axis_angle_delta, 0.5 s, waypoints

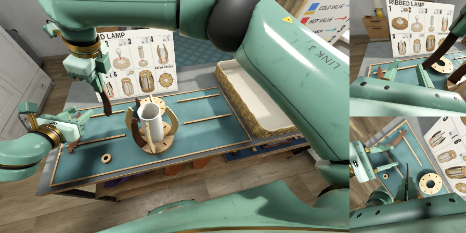R 514 142 243, 10 21 -97, 93 -36 1, 5. L 506 237 157, 88 -28 -39, -35 -93 -13, 46. Base. Camera 160 -16 523, 56 -13 -82, -23 -97 0

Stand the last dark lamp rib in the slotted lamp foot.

right position: 4.4 -10.8 -0.2; rotation: -0.29 -0.07 0.95 24.5; gripper: 0.0
left position: 1.7 6.1 -4.9; rotation: 0.07 0.94 0.33 42.4
base: 0.0 0.0 0.0
